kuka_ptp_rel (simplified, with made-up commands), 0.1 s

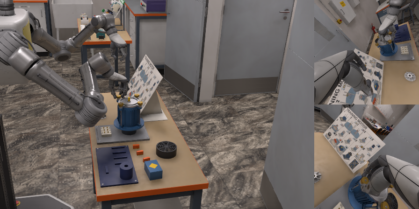R joints 47 24 -67 120 18 -91 67, 532 50 205, 0 0 -100, 93 37 0, 19, tips 16 32 134, 27 65 135, 7 68 135, -11 44 63. L joints 23 45 0 122 71 -95 -10, 564 318 308, 0 1 -100, -63 78 1, 18, tips 16 -27 122, 17 -75 123, 7 -47 80, -11 -43 71. Torso joints 855. Base. Camera 336 -1644 963, 21 88 -43, 98 -22 4

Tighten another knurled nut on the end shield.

R: PTP_REL {A1 0.76, A2 2.01, A3 -0.01, A4 0.48, A5 3.09, A6 4.80, A7 -5.29}
R: GRIP(27.8)
R: SET_thumb({thumb_x -1.1, thumb_y -3.4, thumb_z 0.0})
R: SET_index({index_x -1.2, index_y 4.6, index_z -0.2})
R: SET_middle({middle_x -0.1, middle_y 2.0, middle_z -0.5})
R: SET_ring({ring_x 0.0, ring_y -1.0, ring_z 2.9})
L: PTP_REL {A1 0.04, A2 -0.02, A3 -0.06, A4 0.00, A5 -0.04, A6 -0.01, A7 0.04}
